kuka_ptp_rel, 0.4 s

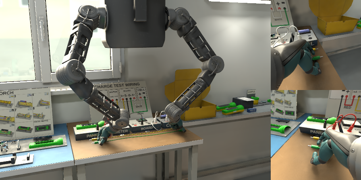R joints 39 24 -126 88 -108 73 95, 55 -231 4, 0 -52 -85, -100 3 -2, 19, tips 17 23 106, 17 72 107, 6 44 73, -10 40 65. L joints 18 39 -96 92 -128 88 84, 49 282 10, 0 52 -85, 100 1 0, 20, tips 16 -22 106, 17 -72 107, 7 -43 74, -10 -40 66. Torso joints 532. Base. Camera 1320 -423 543, -93 30 -19, 31 95 -2

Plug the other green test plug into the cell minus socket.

R: PTP_REL {A1 -1.29, A2 -0.97, A3 0.13, A4 -3.17, A5 0.45, A6 -0.82, A7 -1.81}
R: GRIP(10.7)
R: SET_thumb({thumb_x 0.3, thumb_y 3.3, thumb_z -0.7})
R: SET_index({index_x 0.4, index_y -3.8, index_z -1.2})
R: SET_middle({middle_x 0.4, middle_y -0.2, middle_z -1.1})
R: SET_ring({ring_x 0.0, ring_y 0.0, ring_z -1.0})
L: PTP_REL {A1 -0.58, A2 -1.15, A3 -0.14, A4 -3.25, A5 0.06, A6 -1.50, A7 -1.48}
L: GRIP(13.7)
L: SET_thumb({thumb_x 0.4, thumb_y -3.2, thumb_z 0.5})
L: SET_index({index_x 0.4, index_y 5.1, index_z -0.4})
L: SET_middle({middle_x 0.0, middle_y -0.4, middle_z -0.7})
L: SET_ring({ring_x 0.0, ring_y -0.4, ring_z -0.7})
